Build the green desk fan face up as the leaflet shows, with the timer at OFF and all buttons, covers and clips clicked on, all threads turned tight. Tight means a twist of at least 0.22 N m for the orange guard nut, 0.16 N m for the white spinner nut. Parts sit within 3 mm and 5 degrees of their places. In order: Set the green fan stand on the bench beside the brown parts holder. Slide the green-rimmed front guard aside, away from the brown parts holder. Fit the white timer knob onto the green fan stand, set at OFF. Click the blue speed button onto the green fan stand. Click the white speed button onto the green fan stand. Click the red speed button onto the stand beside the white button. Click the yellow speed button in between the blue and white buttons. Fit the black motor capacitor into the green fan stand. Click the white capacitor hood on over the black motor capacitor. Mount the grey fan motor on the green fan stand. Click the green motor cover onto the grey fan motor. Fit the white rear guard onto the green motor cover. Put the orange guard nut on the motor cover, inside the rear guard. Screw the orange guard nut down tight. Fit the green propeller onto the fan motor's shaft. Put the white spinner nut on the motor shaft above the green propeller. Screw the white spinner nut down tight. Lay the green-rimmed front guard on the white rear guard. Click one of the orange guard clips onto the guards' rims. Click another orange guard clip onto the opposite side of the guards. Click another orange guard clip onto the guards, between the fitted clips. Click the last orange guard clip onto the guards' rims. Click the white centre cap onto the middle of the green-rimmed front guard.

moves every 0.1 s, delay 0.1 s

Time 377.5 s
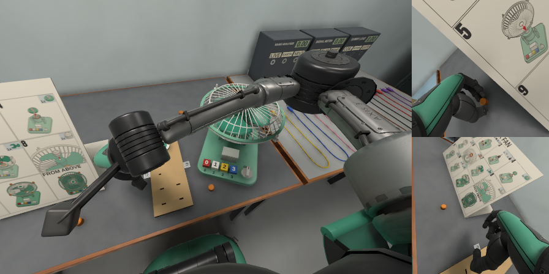C550 R456587287500600500412500548032t515515608i515580609m506544574r490541566l479539560e554536315 L310606274500600500509500400013t515468625i523438626m506441626r490460567l479461560e374541201

L500499500i500506500
L500495500t500496499i500500499m500501499r500500499
L500491500t501490498i500500499m500503499r500500498l500500498
L500492500t501492498i500499499r500500497
Lt501495499i500501500r500500497l501500497
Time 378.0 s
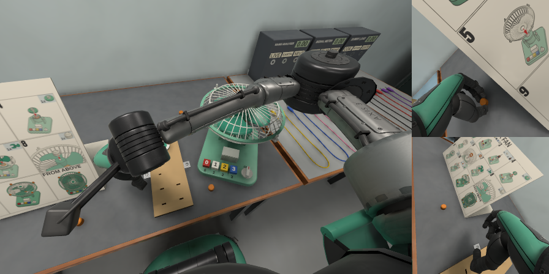C550 R456587287500600500412500548032t515515608i515580609m506544574r490541566l479539560e554536315 L310605274500600500509500400011t515467624i524440625m506442625r490460566l478461559e374540200

Li499503499r500500497
Lt500496499l501500498
Lt500495499m500503498r500499498l500499498
Rt501498503i500503505m500500504 Lr500499498
Rt503491511i502511513m499505523
